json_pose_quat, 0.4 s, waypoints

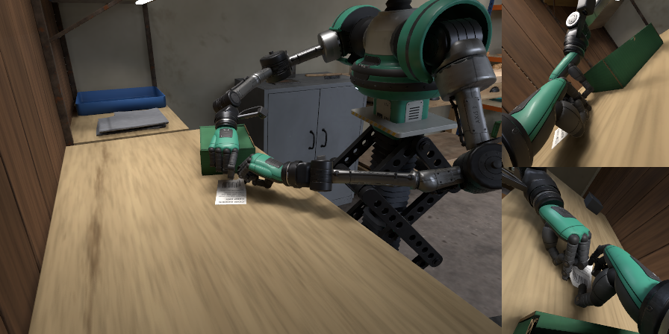R 542 137 866, 4 22 -98, 17 96 22, 27, tips 16 18 106, 16 76 108, 6 43 75, -10 40 66, -21 39 59. L 505 133 853, 52 -45 -73, -55 48 -69, 0, tips 21 -44 80, 18 -48 124, 6 -44 74, -10 -40 66, -22 -38 60. Base. Camera 642 912 1241, -18 -90 -40, -98 20 -1
{"right": {"position": [0.542, 0.137, 0.866], "rotation": [0.012, 0.089, 0.990, 0.110], "gripper": 0.027, "thumb": [0.016, 0.018, 0.106], "index": [0.016, 0.076, 0.108], "middle": [0.006, 0.043, 0.075], "ring": [-0.010, 0.040, 0.066], "little": [-0.021, 0.039, 0.059]}, "left": {"position": [0.505, 0.133, 0.853], "rotation": [0.153, -0.387, 0.845, -0.336], "gripper": 0.000, "thumb": [0.021, -0.044, 0.080], "index": [0.018, -0.048, 0.124], "middle": [0.006, -0.044, 0.074], "ring": [-0.010, -0.040, 0.066], "little": [-0.022, -0.038, 0.060]}, "base": [0.000, 0.000, 0.000]}

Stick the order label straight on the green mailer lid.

{"right": {"position": [0.543, 0.134, 0.854], "rotation": [0.010, 0.088, 0.993, 0.084], "thumb": [0.016, 0.017, 0.106], "index": [0.016, 0.076, 0.107], "middle": [0.006, 0.043, 0.074], "ring": [-0.010, 0.041, 0.067]}, "left": {"position": [0.505, 0.133, 0.854], "rotation": [0.173, -0.411, 0.824, -0.350], "thumb": [0.021, -0.044, 0.081], "index": [0.018, -0.048, 0.125], "ring": [-0.010, -0.040, 0.067]}}
